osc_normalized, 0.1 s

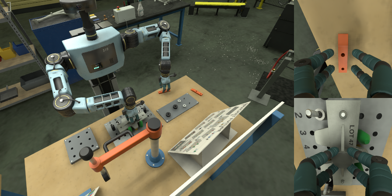R 429 1 85, -2 -5 -100, 100 2 -2, 14, tips 20 -15 129, 19 15 129, -19 16 129, -19 -17 130. L 289 365 39, 0 0 -100, 96 -28 0, 34, tips 19 25 131, 19 -25 131, -19 -25 131, -19 25 131. Base. Camera 939 -170 862, -58 33 -74, 54 84 -5

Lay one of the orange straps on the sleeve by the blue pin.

[0.000, 0.000, 0.000, 0.000, 0.000, 0.000, 0.99, 0.000, 0.000, 0.000, 0.000, 0.000, 0.000, 0.000, 0.000, 0.000, 0.000, 0.000, 0.000, -0.002, 0.001, -0.003, -0.001, 0.004, 0.001, 0.39, 0.000, 0.000, 0.000, 0.000, 0.000, 0.000, 0.000, 0.000, 0.000, 0.000, 0.000, 0.000, 0.000, 0.000, 0.000]
